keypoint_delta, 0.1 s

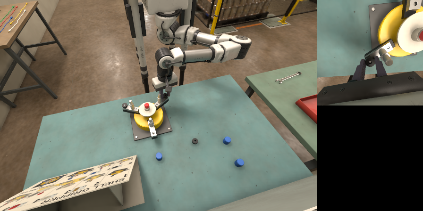R 6 572 485, 0 100 0, -92 0 -39, 27. Base. Camera 679, -4 81 59, 100 5 0

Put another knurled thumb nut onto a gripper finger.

R500502500477500479524500521 B500500500
